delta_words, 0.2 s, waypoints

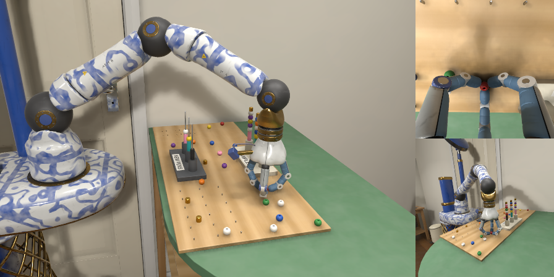R 150 437 729, 0 100 -1, 29 1 96, 15, tips 0 -16 133, 13 7 133, -14 8 133. Base. Camera 446, 0 37 93, 100 -1 0

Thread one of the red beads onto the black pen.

R up 2 tipaway 0 close 15t500503498i495497497m505497497 B500501500
